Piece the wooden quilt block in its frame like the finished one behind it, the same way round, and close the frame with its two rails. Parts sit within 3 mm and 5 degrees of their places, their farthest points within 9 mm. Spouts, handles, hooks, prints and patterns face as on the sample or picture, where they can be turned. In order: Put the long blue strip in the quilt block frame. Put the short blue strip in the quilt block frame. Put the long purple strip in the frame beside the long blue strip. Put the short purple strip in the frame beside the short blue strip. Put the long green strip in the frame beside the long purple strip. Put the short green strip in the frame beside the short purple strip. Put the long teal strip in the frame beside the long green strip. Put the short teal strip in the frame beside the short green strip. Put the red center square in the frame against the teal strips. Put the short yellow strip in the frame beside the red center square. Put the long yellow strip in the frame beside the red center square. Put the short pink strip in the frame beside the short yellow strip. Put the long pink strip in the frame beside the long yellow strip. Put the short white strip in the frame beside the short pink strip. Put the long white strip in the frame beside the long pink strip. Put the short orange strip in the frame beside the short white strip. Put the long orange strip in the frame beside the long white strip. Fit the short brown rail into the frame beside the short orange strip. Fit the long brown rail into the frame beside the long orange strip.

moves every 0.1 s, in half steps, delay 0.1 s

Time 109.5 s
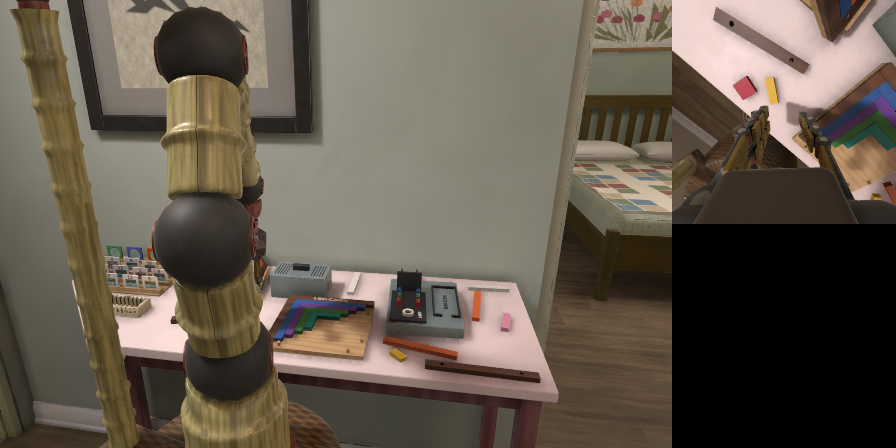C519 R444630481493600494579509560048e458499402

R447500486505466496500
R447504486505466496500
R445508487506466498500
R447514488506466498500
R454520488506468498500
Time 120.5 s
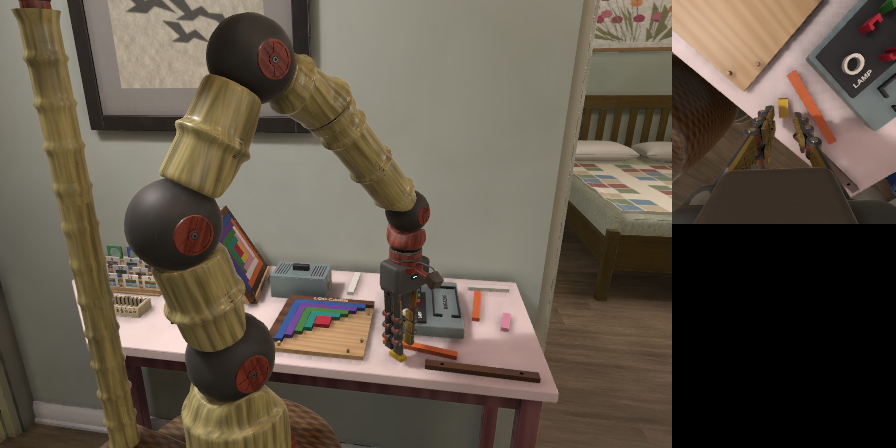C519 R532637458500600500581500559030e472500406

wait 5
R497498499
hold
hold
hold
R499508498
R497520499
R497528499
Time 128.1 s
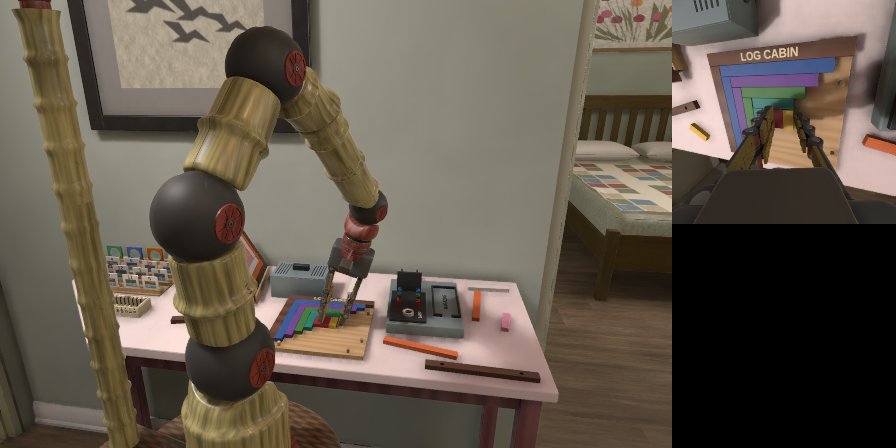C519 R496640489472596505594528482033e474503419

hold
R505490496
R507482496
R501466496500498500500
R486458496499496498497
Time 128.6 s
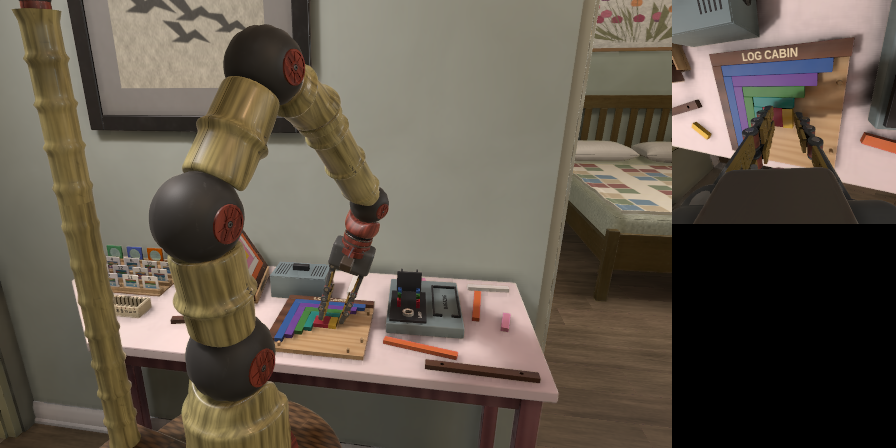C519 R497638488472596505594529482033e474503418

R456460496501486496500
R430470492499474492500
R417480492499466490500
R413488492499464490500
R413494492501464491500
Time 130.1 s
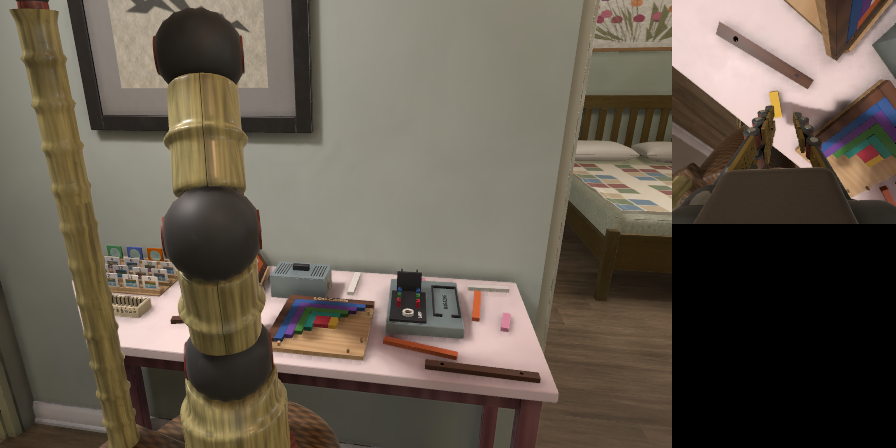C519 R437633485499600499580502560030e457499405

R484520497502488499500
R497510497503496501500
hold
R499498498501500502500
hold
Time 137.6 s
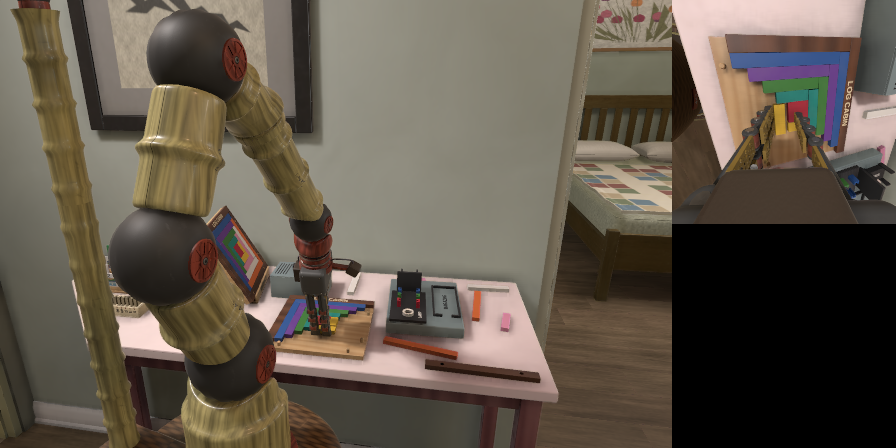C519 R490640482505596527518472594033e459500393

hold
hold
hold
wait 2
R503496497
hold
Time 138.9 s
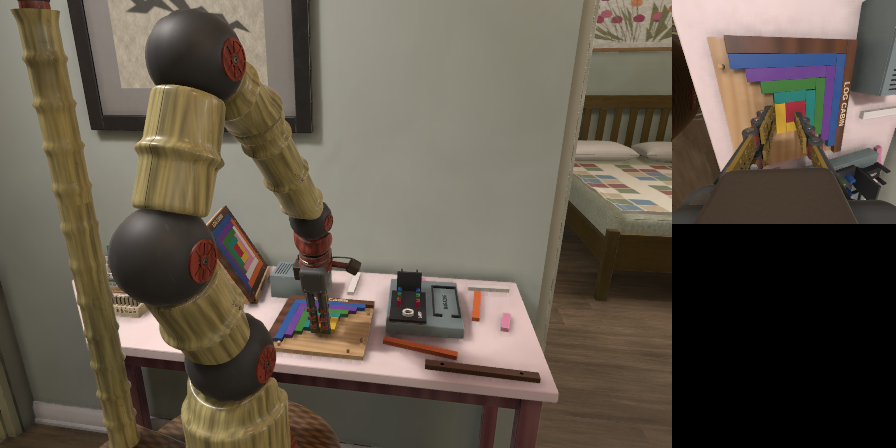C519 R490638482505596528518472594033e458500392

R540456501498516501500
R565462505494526502500
R583472508494534502500
R587480506494538502500
R588486504494538502500
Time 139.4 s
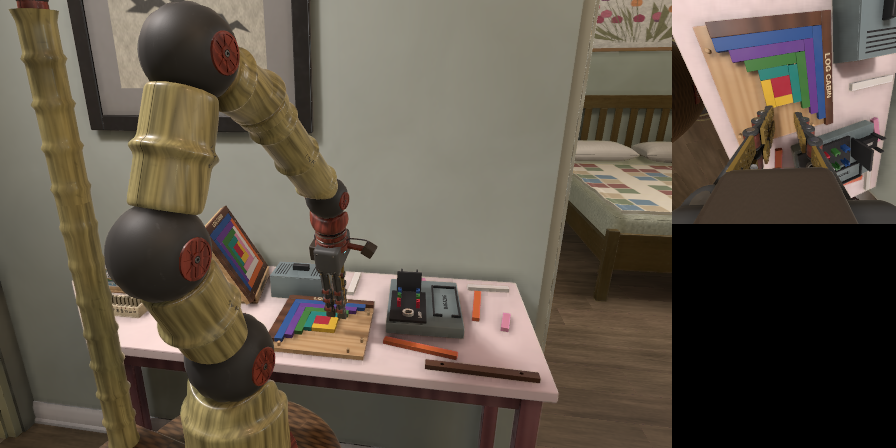C519 R502629483508597525534474590030e458498392

R589488506494538500500
R589490506494538500500
R587492506494540502500
R587492506494540502500
R587492506494538502500
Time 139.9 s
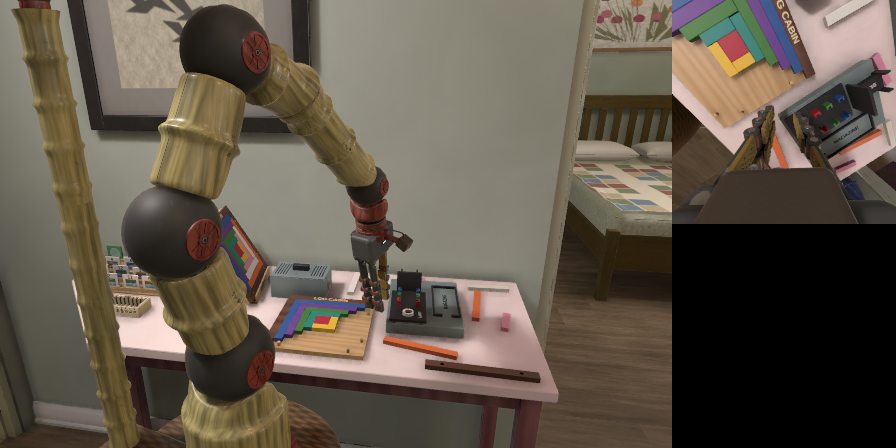C519 R524626484512598516563480575030e466498404

R587490506497538503500
R587490506497538503500
R587490506497538503500
R587492506497538503500
R587492506497538503500
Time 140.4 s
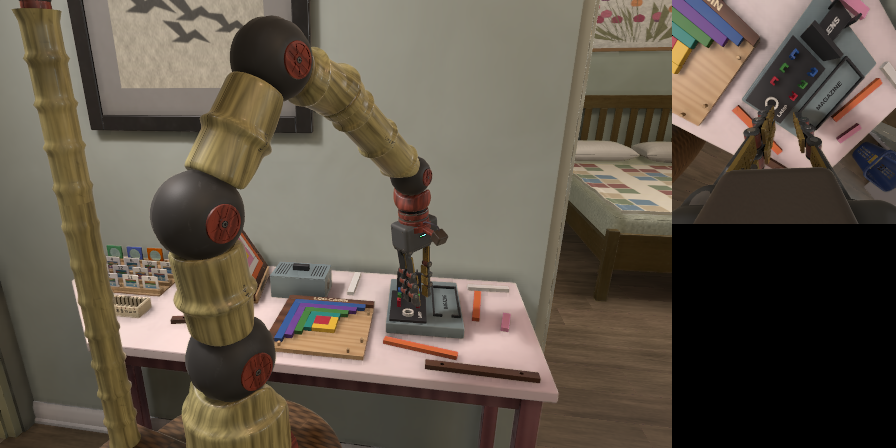C519 R547624486512599508586486550030e478501416

R585492507497538503500
R585490507499538503500
R585490507499536504500
R584490505499536504500
R585494507499538504500
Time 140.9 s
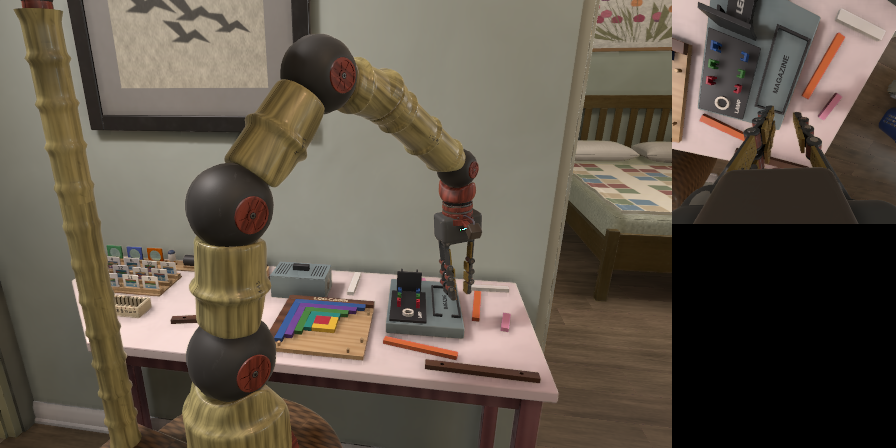C519 R570623488509600502598491518030e494506425

R583498508499538504500
R580508506499538504500
R577522508501536504500
R568538507501536504500
R546550503501536504500
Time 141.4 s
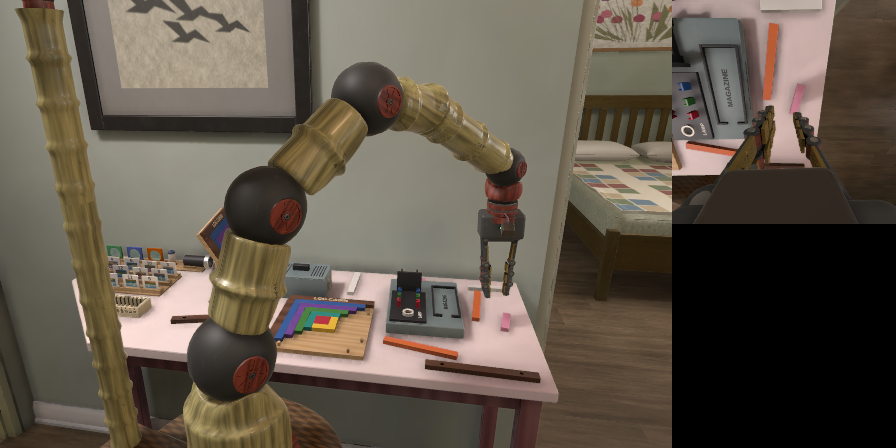C519 R592625490503600499599497484030e511516433

R526554502503532501500
R509542501502522499500
R500526500502512499500
R497510499
R497502499500502500500
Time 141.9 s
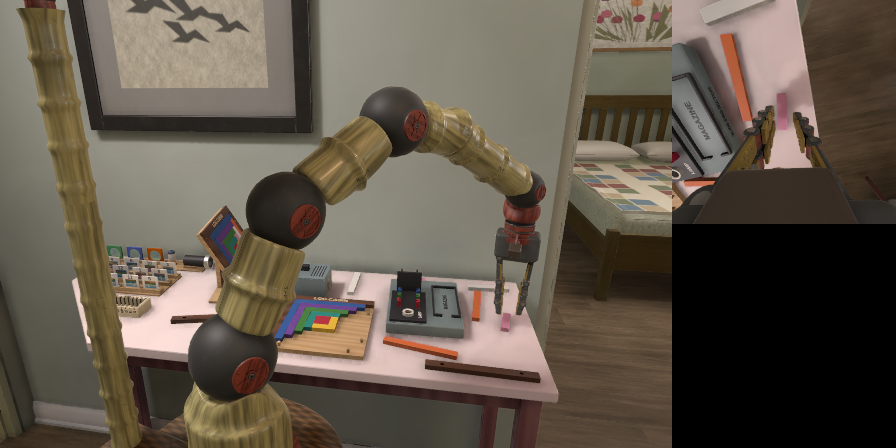C519 R599637491500600500592500461030e520524437

hold
hold
hold
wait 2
R496494499
hold
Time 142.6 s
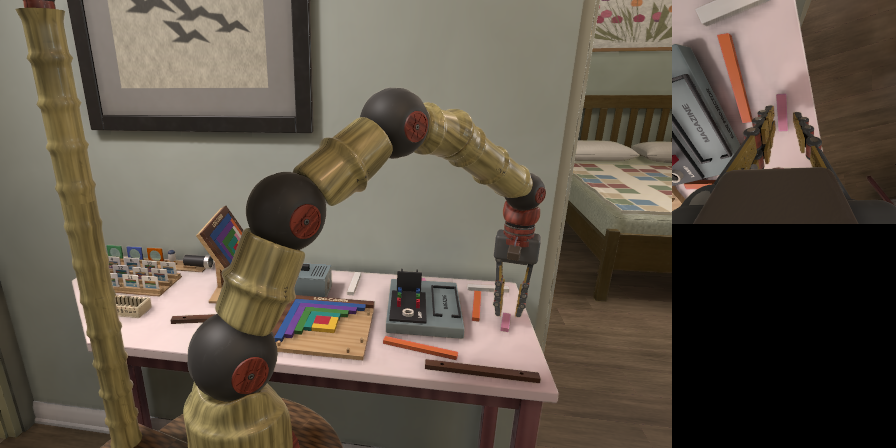C519 R599638491500600500592500460030e520524437

hold
hold
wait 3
R496508501
R494520502500498500500
R494528500
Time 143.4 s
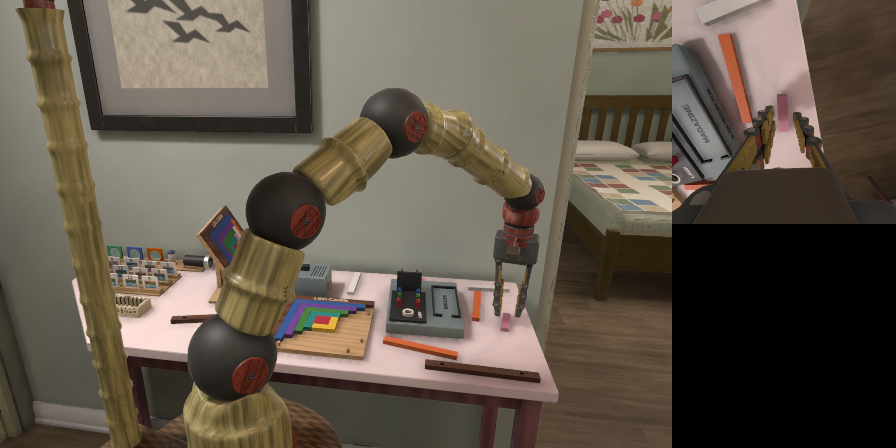C519 R599639491500600500592500461030e520524437

R497524499
R497516499
R497510499
hold
hold
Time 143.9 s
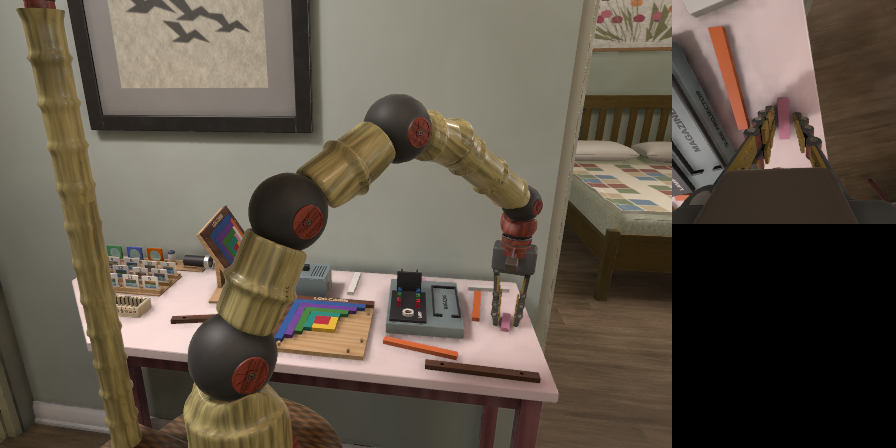C519 R599645491500600500592500461030e522527438

R497496499502500499481
hold
hold
hold
hold
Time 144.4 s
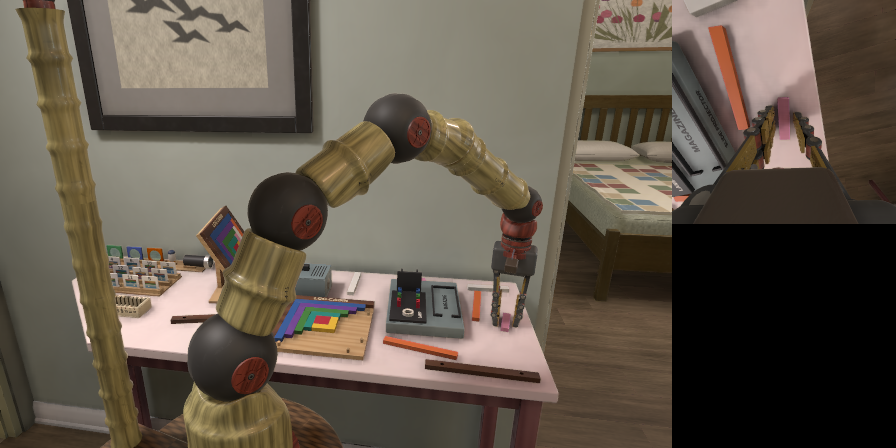C519 R599645491500600501592500461029e522526438

hold
hold
hold
R497494499
R497484499500498500500
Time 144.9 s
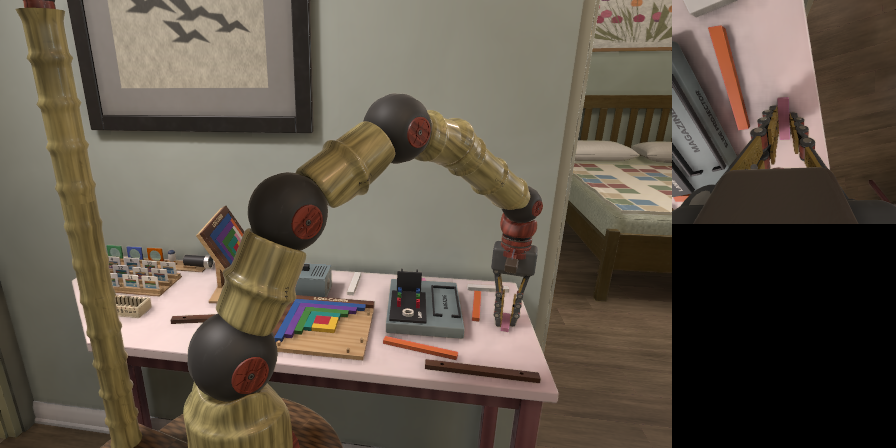C519 R599645491500600500592500461017e522526438

R496470499500496500500
R487450498500496500500
R472438497500496500500
R447434495499494498500
R422440495
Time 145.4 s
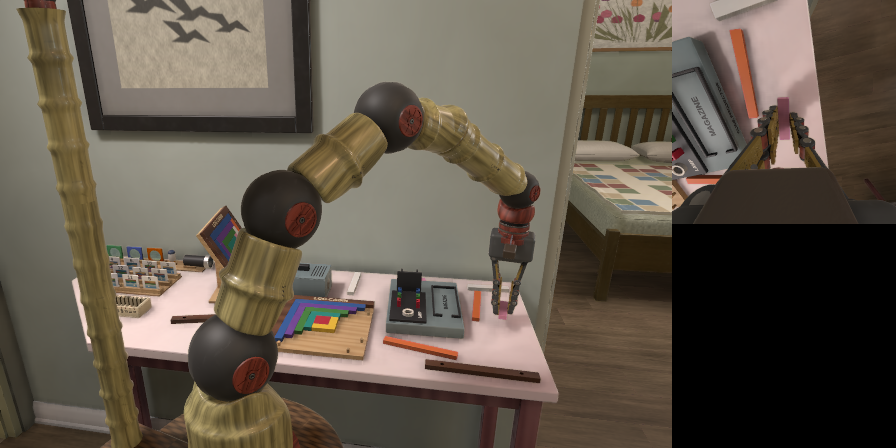C519 R595635491500600501593500464017e518522436

R403456493498496501500
R394472492499496503500
R391484491499494503500
R389486491501494502500
R389488491501496502500
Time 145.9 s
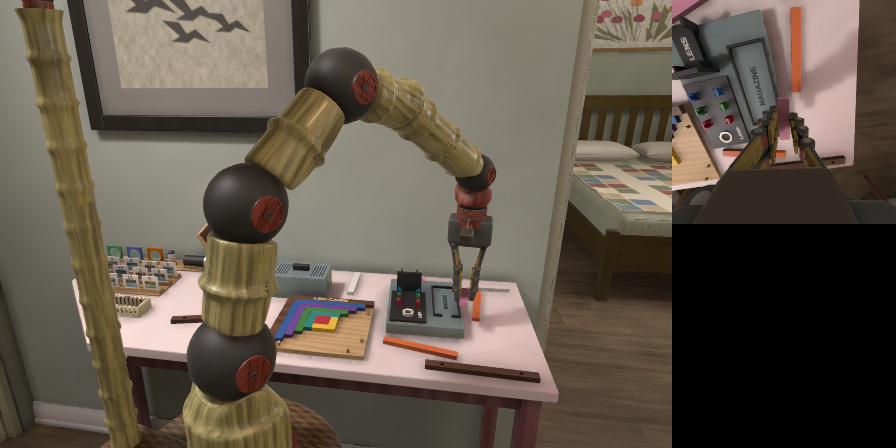C519 R569626489501600500595499469017e500510429

R389486491499496503500
R389486491499496503500
R389488491501496502500
R389488491501496502500
R391488491499494503500
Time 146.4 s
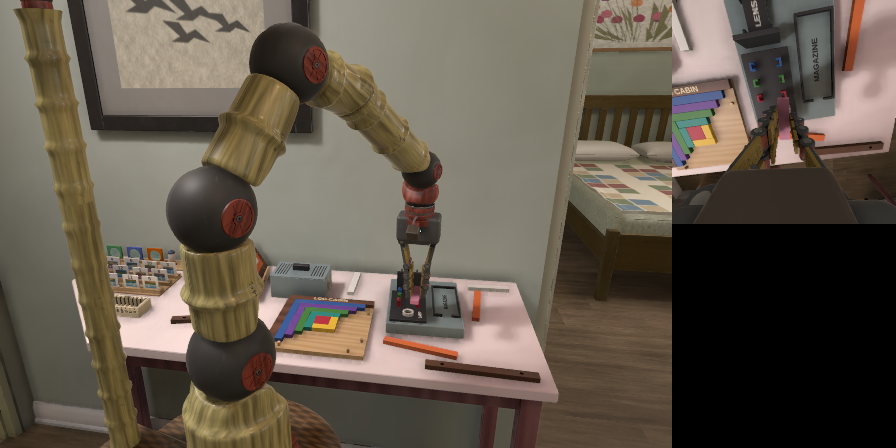C519 R541624488501600500596499472017e482502420

R391490491499494503500
R391498491
R396516491501496502500
R408534491501494502500
R435548495499494504500
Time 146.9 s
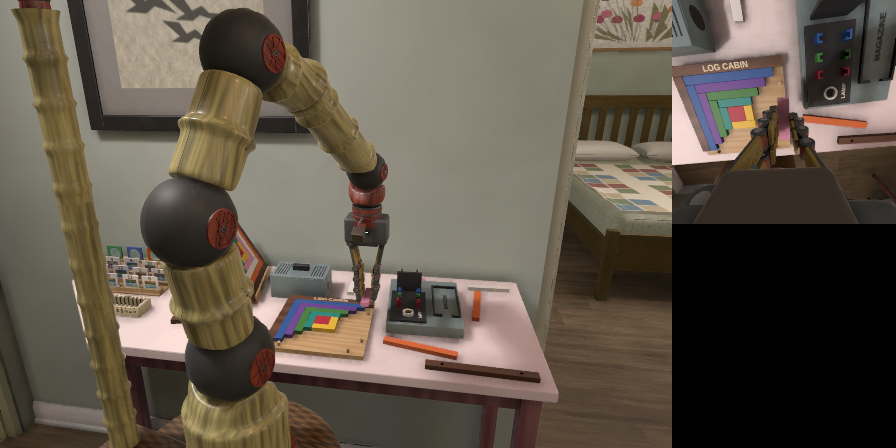C519 R513625486501600500597499477017e469498410

R463554496499496504500
R484546497501496502500
R493528498502496499500
R497510497
hold
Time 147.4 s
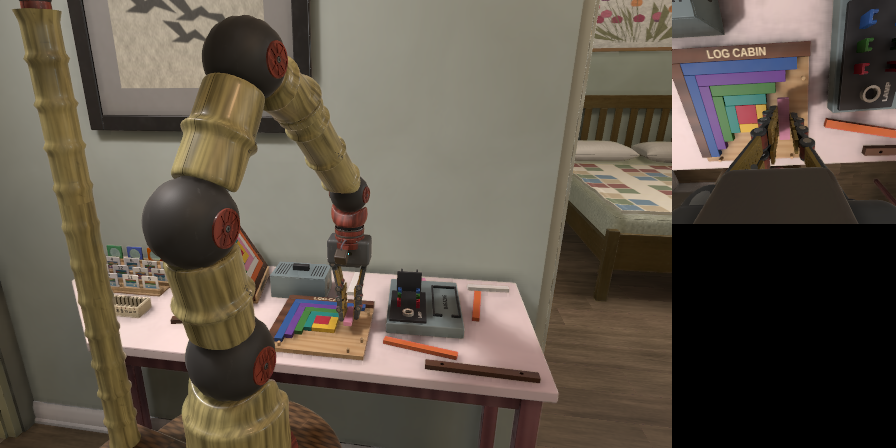C519 R506636485500600500598500481017e469500413

R501498497
hold
hold
hold
R503498497
hold
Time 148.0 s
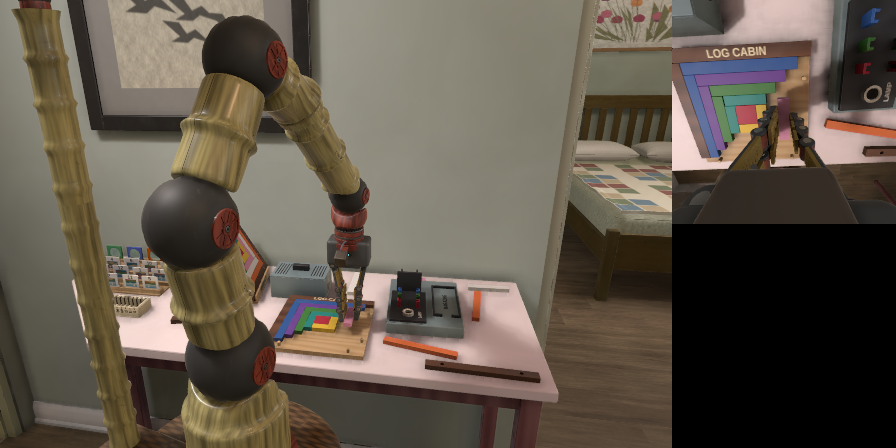C519 R506636485500600500598500481017e469500413

R504498499
hold
hold
hold
hold
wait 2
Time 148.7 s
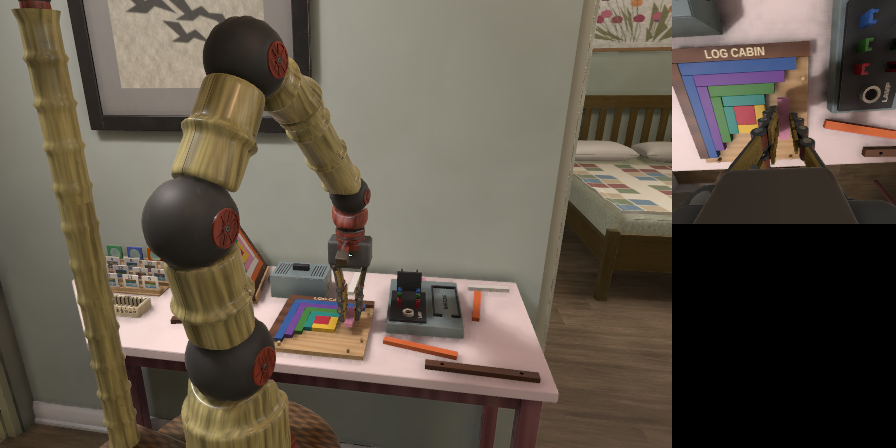C519 R506636485500600500598500481017e469500413

R501506497501498502500
R502516499
R502520499
R502518499
R499514498
R499508498500500500516
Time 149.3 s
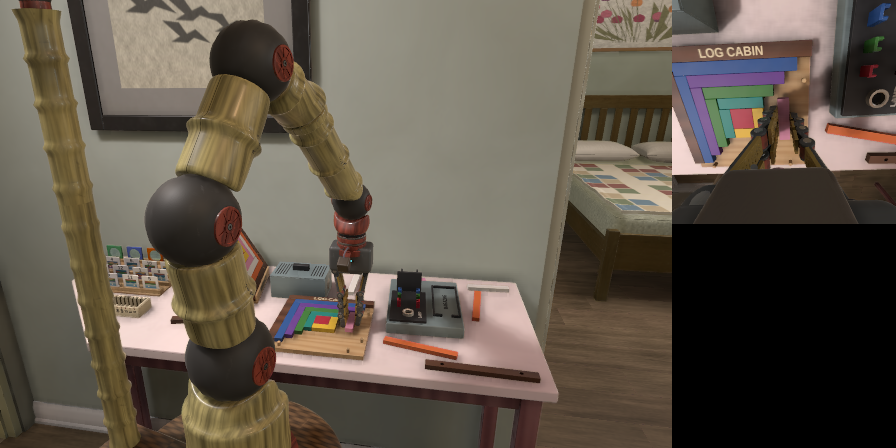C519 R506640486500600500598500481017e470501416

hold
R502498499
hold
hold
hold
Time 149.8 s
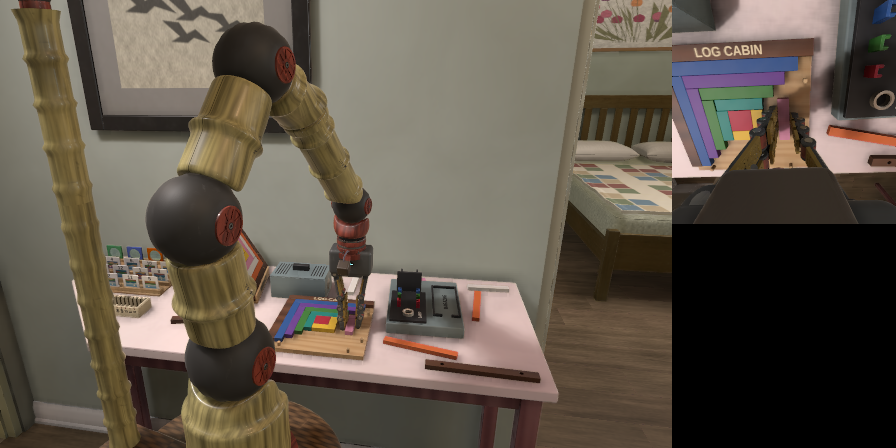C519 R506642486500600500598500481022e471502417

hold
hold
R501498497501500502500
R503494497503500516500
R505488496504500530500
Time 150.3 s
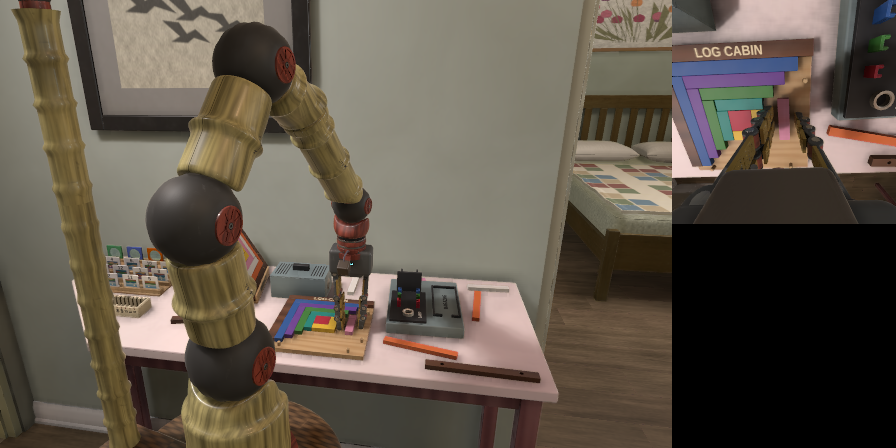C519 R506642486499600500598501481033e471502417

R503488497507500538500
R496490499508500537500
R485494501506500523500
R477496501
R474496505
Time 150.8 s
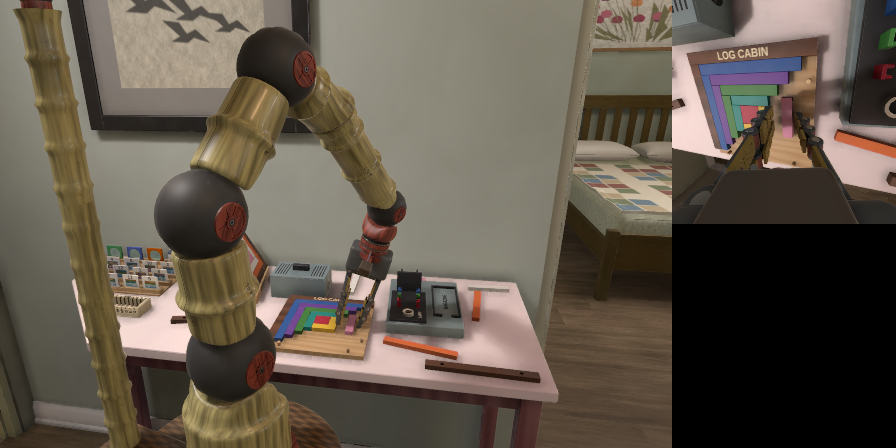C519 R506640486472596505594528482033e478503420

R477496508500500500500
R484498508
R489498504
hold
hold
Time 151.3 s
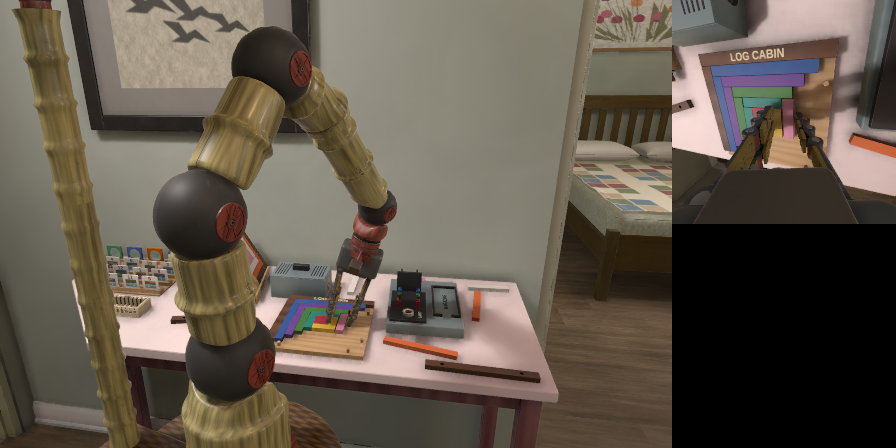C519 R501640488472596505594528482033e476503420

hold
R505492496
R508482497
R509466501500502500500
R508456510500506500490
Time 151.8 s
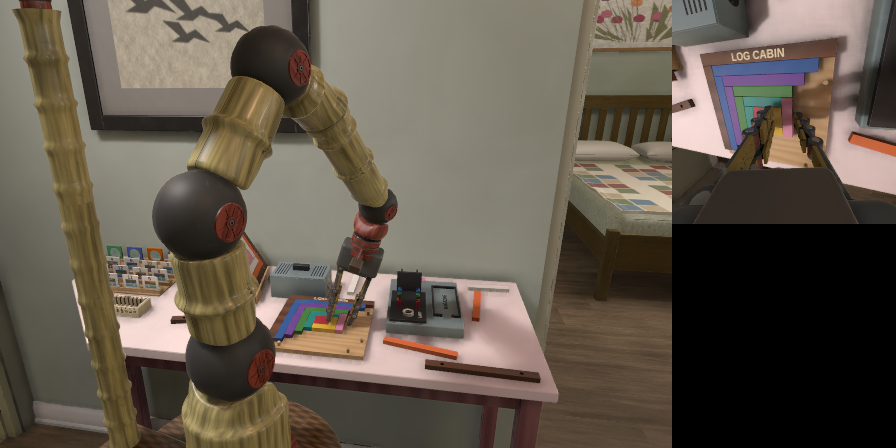C519 R501638488472596505594529482033e476503419

R513454532499516498500
R521460554499526496500
R526470565498532494500
R528478571498534494500
R528484569498536494500
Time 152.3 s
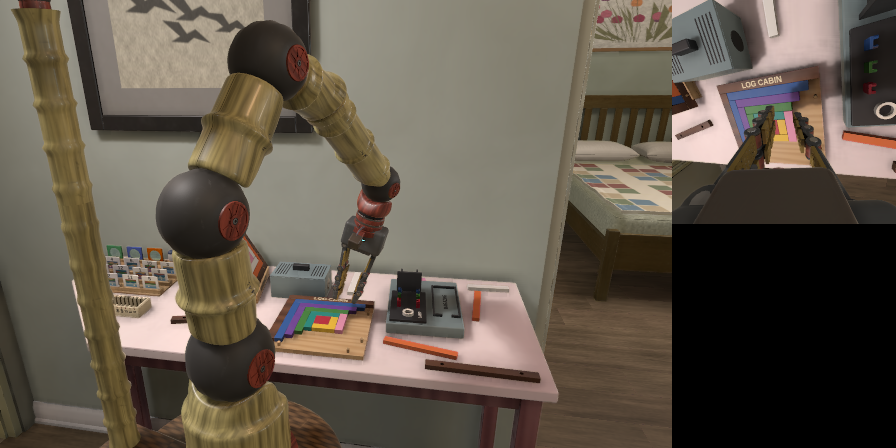C519 R506629498476597508591526466026e476501420

R530486568498536494500
R533488567498536494500
R536490568498536494500
R541490564497536492500
R546488560498534494500
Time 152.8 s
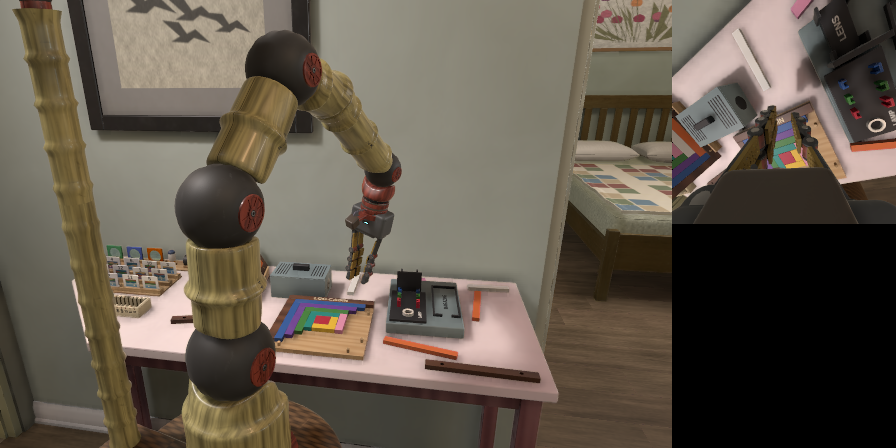C519 R514626516484598512576520438023e480504430

R549486557496534495500
R554488553496536495500
R557490550496536495500
R560488547496536495500
R563490542496536495500
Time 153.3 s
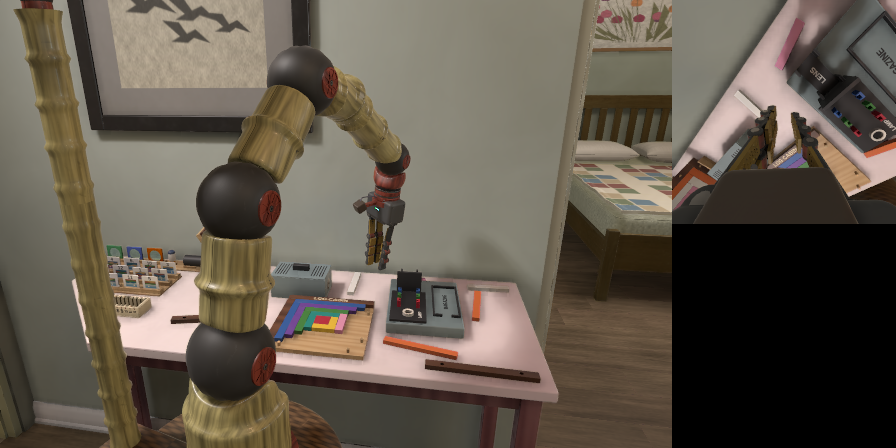C519 R527624531492599511553514416023e486509441

R564492539496536495500
R564496539495534498500
R564502539495534498500
R558518533495534498500
R544530525495532498500
